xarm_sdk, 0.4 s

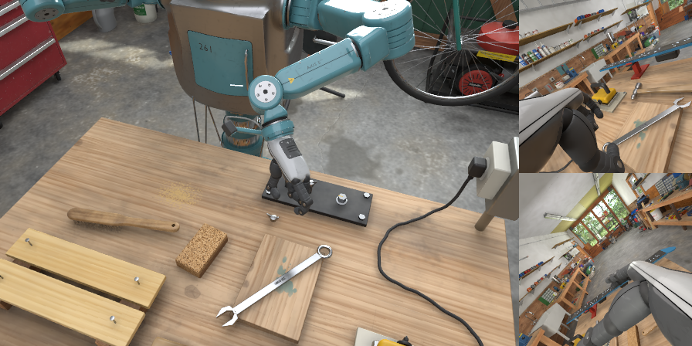R 449 -11 1339, 33 93 -14, 93 -35 -10, 96, tips 15 -12 123, 21 106 124, 4 106 125. L 603 343 1005, 32 7 -94, -52 -82 -24, 32, tips 15 -15 108, 16 -79 109, 7 -44 74. Camera 1059 448 1609, -64 -23 -74, -34 94 0
right.set_servo_cartesian([448.7, -10.8, 1339.4, -142.4, -80.2, 32.3])
right.set_gripper_position(850)
right.move_thumb(15.0, -12.0, 123.1)
right.move_index(21.2, 105.6, 124.3)
right.move_middle(4.0, 106.3, 125.3)
left.set_servo_cartesian([602.5, 342.5, 1004.6, -166.0, -13.1, -35.6])
left.set_gripper_position(281)
left.move_thumb(15.4, -14.7, 108.2)
left.move_index(16.0, -79.0, 108.9)
left.move_middle(6.6, -43.9, 73.7)

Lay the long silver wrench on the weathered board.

finish()
